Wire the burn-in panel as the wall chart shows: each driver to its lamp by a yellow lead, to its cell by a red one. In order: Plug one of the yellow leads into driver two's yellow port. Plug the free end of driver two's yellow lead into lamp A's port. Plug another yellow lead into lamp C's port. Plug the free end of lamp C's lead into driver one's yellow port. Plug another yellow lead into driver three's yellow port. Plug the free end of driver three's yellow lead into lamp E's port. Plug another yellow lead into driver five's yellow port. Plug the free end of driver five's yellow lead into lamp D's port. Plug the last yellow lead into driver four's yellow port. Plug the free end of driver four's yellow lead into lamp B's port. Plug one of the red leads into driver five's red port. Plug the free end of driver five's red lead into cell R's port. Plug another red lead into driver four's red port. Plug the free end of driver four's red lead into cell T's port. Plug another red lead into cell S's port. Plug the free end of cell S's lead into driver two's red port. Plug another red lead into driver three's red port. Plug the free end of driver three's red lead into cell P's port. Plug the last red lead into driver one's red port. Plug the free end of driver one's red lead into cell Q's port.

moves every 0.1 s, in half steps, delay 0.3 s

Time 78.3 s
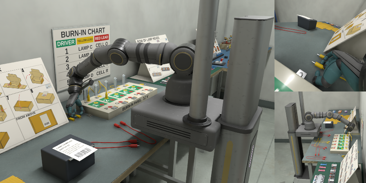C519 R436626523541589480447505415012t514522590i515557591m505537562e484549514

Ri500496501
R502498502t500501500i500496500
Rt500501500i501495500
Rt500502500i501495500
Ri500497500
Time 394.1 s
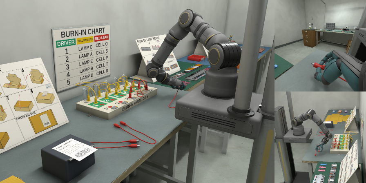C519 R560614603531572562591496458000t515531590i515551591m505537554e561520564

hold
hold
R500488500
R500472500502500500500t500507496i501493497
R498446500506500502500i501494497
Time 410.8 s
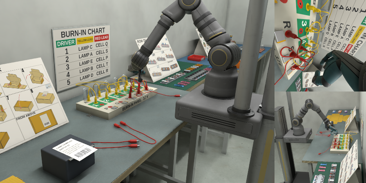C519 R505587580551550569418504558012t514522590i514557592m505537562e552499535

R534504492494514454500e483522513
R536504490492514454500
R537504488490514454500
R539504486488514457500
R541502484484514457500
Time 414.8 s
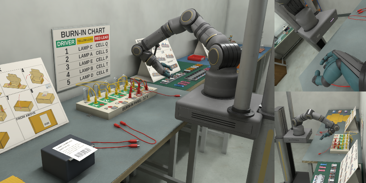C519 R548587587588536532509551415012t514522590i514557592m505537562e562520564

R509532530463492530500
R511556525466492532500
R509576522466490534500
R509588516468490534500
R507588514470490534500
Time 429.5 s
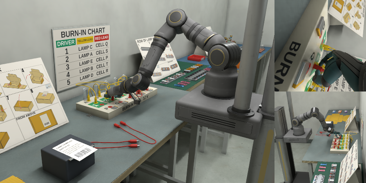C519 R471613558481559579402496479011t515523591i515554593m506537554e544520552

R502494490m500499504
R505486478
R508476462
R514460451
R514440449
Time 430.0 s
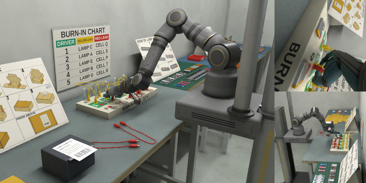C519 R471612557481559579402496479012t514522591i514557592m506537561e544520551

R512420455498502500500e529440471
R506406468496506500500e540430468
R505404476492512498500e544432466
R505418480486522497500e536444466
R507440478480530497500
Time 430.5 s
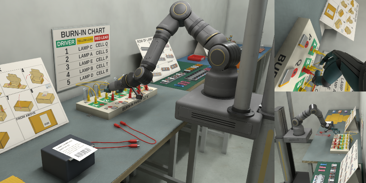C519 R473601548481559579402496480012t514522591i514557592m506536562e546512546

R509466474476536497500
R513484471474538499500
R515494471472540501500
R517496471472540501500
R521496471474540503500
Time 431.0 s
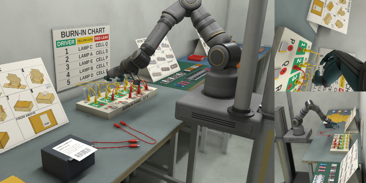C519 R475587542496569573400496499012t514522591i514557592m506536562e553501540

R523498469474540505500
R525498471474538507500
R525498471474538507500
R527498473474538509500e500500502
R527496471477540511500e500500502
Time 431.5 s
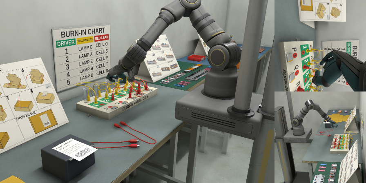C519 R480587535513582556404496529012t514522591i514557592m506536562e552501538

R527498471477540513500
R527498471477538513500
R525498471479538515500
R525498473479538517500
R523498471481540517500
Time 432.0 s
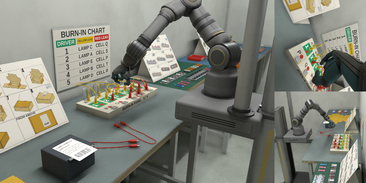C519 R486587528519592535417496556012t514522591i514557592m506536562e552501538

R521498471481540519500
R517498471483540519500
R515498473485538521500
R513498473485538523500
R511500473487538523500
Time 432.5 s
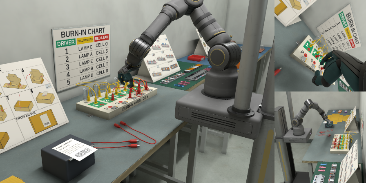C519 R490587520514598515437497578012t514522591i514557592m506536562e553499537

R509500474487538525500
R505500474489538525500
R503498474491538524500e485506489
R501498474493538524500
R499500472495538524500
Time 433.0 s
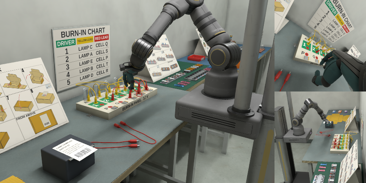C519 R492587514500600503462497593012t514522591i514557592m506536562e553498534

R497500472495540526500
R493500472497540526500
R491500474499538526500
R491500474501538526500
R491502472503538526500
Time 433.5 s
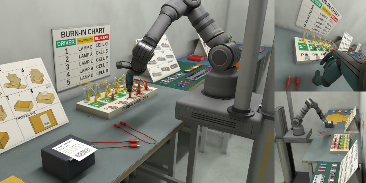C519 R491587507481598501491497600012t514522591i514557592m506536562e549499531

R491502472503538528500
R491502470505538526500
R491504472507538526500
R491514472509540526500
R491532472511540525500
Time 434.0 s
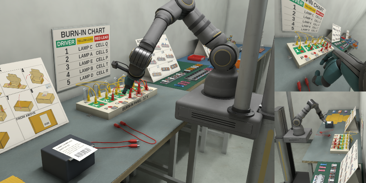C519 R489587502463592511520497598012t514522591i514557592m506536562e543503524

R493552472511538523500
R495576474513538523500
R497590478515538523500
R497594484515536521500
R498586490515532517500
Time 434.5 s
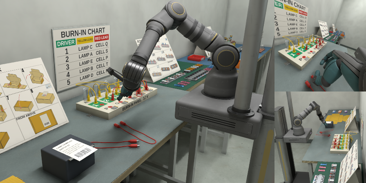C519 R486593496453583530549496587012t514522591i514557592m506536562e533512514

R500572496511524513500
R500556500506516510500
R500538500502508506500
R500524502
hold
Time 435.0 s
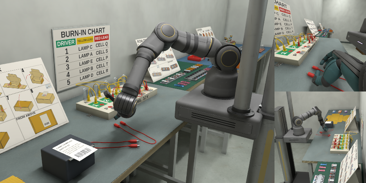C519 R486611493452572550569495572012t514522591i514557592m506536562e525531502

R500504502500500500500
hold
hold
hold
hold
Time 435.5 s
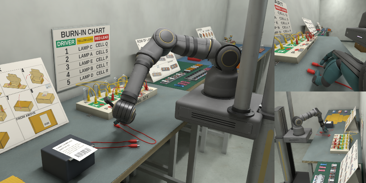C519 R486615493452571552571496571012t514522591i514557592m506536562e524536500

hold
R502498502
hold
hold
R500498502
Re498504506
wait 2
R492504510
R481512519
R473522527500498500500
R471528527
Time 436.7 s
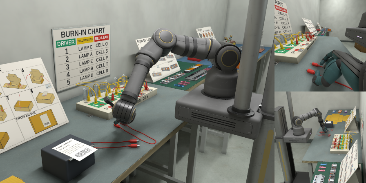C519 R486615493452571552571496571012t514522591i514557592m506536562e524536501

R477530521
R485530515
R492526506
R498524504
R500518502
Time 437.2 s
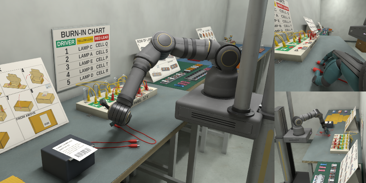C519 R481620498452571552570496571012t514522591i514557592m506536562e523540502

R500514502
R500508502
hold
hold
Rm499501500
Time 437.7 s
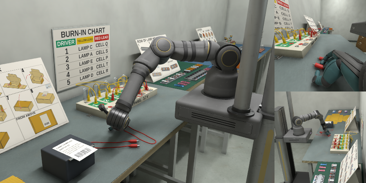C519 R480625499452571551570496571012t514522591i514557592m506536562e523544501

R500500502t500501500i500498500
R500498502t500504500i501495500
R500496502t500505500m500500501
Ri500501500
Ri499502500
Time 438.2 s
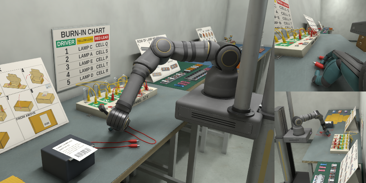C519 R480625499452571551570496571012t515522590i514556592m505537562e523544501

hold
Rt500501500
Rt500502500
hold
Rt500502500
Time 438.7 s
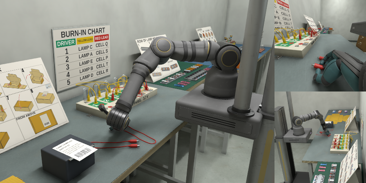C519 R480625499452571551570496571006t515527590i514555592m505537562e523544501

Rt500502500
hold
Rt500502500
hold
Rt500502500
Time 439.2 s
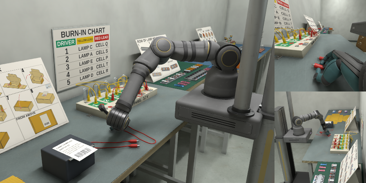C519 R480625499452571551570496571004t515530591i514555592m505537562e523544501

R500496502t500502500
R500490502
R500482502t500503497i501494497m500500499
R500472502t501510492i502486493m500500497
R502464502t502516488i504481489
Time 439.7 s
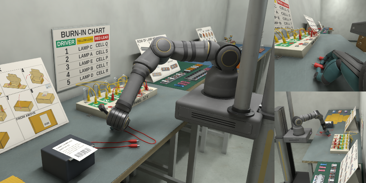C519 R480625499452571551570496571002t515532591i514556592m505537562e523544501

R502458502m500500497
R500460502i503484492m500500497
R500466502t501512493i502488495
R500474502t501508496i501492497m500500497
R500482502t501507496i501493497
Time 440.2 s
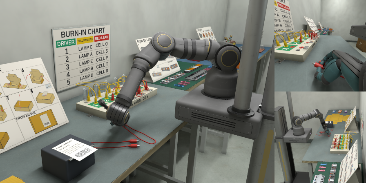C519 R480619499452571551570496571000t515532589i515552590m505537559e523539502

R500490502m500500498
Rm500500498
hold
hold
R500486502498494498500t501509495i501492496m500501498
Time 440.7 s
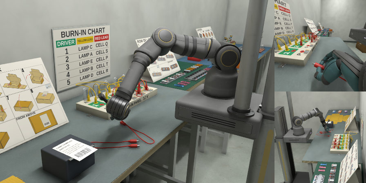C519 R480614499452571551570496571000t515532590i515552591m505537556e524536503

R500472504496488496500
R501444512492478490500t501508496i501493497
R503422518489470487500
R501404526487464483500
R502398534487462483500t501509495i502492496
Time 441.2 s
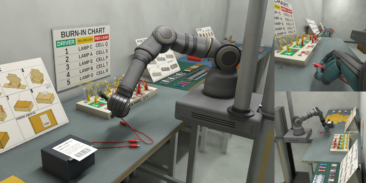C519 R480611499451573548567496574000t515532590i515552591m505538553e524533504

R500406540489460481500t501510494i502491496
R500420544491458478500t501511493i502490495
R500446546491458478500t502512493i502488495e559438555
R500470546493460478500i502488494
R500488546493460478500
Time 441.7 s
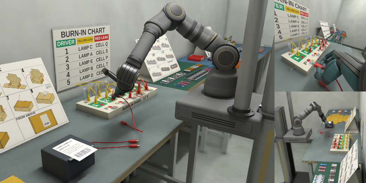C519 R480592504450582527544497590000t515532590i516552591m505538552e533513516

R498494546495460476500
R498496546497458476500
R498496546497458476500
R498498544499458476500
R498498544499460476500
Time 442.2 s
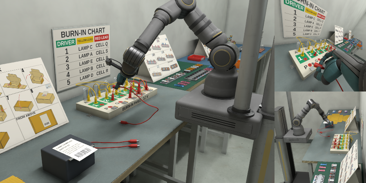C519 R480587513460591509514496599000t516532590i517552591m505538552e544502526

R498498544501460478500
R498498544503460478500
R498498544505458478500
R498498542507458478500
R498498542507458478500
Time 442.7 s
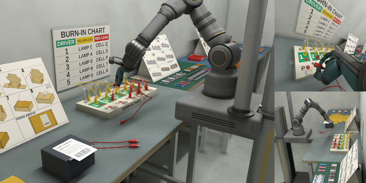C519 R480587522475597498482497598000t516532590i517552591m505538552e552498532

R498498542509458480500
R498498542509458480500e517502523
R498498542511460481500
R498500540513460481500
R498500540515460481500
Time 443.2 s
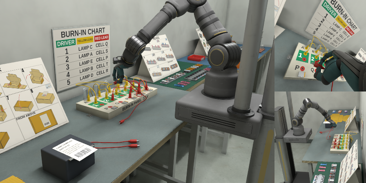C519 R480587531492600499452498588000t516532590i517552591m505538552e557497536

R498500540515458483500
R500498540517458483500
R500500538517458485500
R500500538519458485500
R500500540519460487500
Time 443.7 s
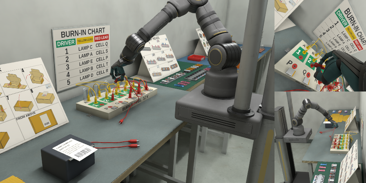C519 R480587539506599509428498569000t516532590i517552591m505538552e560497540

R500500540519460489500
R502500540520460491500
R500500540522458491500
R500500542522458493500
R500500542522458493500
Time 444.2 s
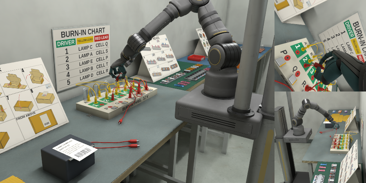C519 R480587548510596525410498543000t516532590i517552591m505538552e563497542

R500500544522460495500e517500511
R500500544524460497500e517502513
R500502546524460499500
R500502546524458501500
R500502546522458501500t503512493
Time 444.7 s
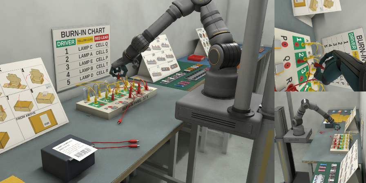C519 R480587558505590543401499514000t516532590i517552591m505538552e566496543

R502502546522458503500
R502502544522460505500
R504502544522460507500
R504504542522460507500e545540564
R504512540522458509500
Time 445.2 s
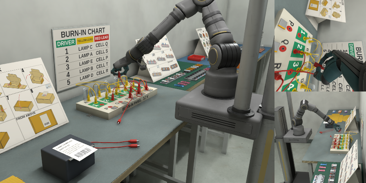C519 R479587568489581557402499482000t517532590i517552591m505538552e570497546

R504530536523458511500
R505550530521458513500
R505568522521460513500
R505578514519462513500
R506574502515470511500
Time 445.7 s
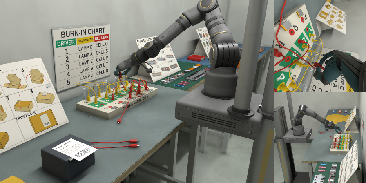C519 R479590576465570563412499453000t517532590i517552591m505538552e579506560

R509562490508478508500
R509544488
R506528490502494502500
R504516494
R502506498
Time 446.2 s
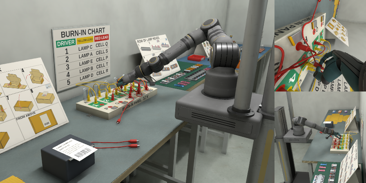C519 R480604577446559560425498434000t517532590i517552591m505538552e589530574

hold
hold
hold
R498502500500500498500
R498506500502500496500
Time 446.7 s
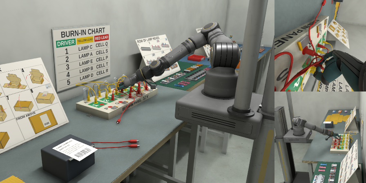C519 R481607576445559559426498433000t517533590i517552591m505538552e590535575

R498510500
R500512502
R500514500
R500516500t499511493
R500514500e502518504
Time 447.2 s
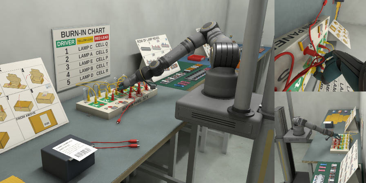C519 R480608576446559560426500433000t517533590i517552591m505538552e589534575

R500512502e498512502
R502508500e502510502
R504508498e498506500
R504508498e504510502
R504510498e504508502
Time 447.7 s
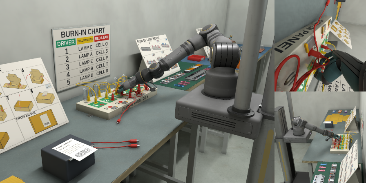C519 R480611576446559560426500433000t515533589i517552591m505538552e588537576

Re504508502
R504508500
hold
hold
hold
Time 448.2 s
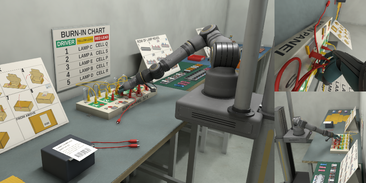C519 R481611575445559560426500433000t513533589i517552591m505538552e589537576

hold
R502500500
R502494500
R502488498
R500486498
hold
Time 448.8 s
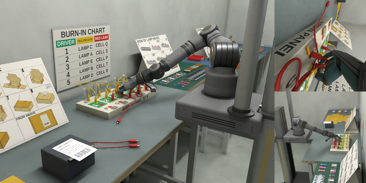C519 R481611575446559560426500433000t513533589i517552591m505538552e589537576

hold
hold
hold
R500502502496500504500
R500502504491500510500
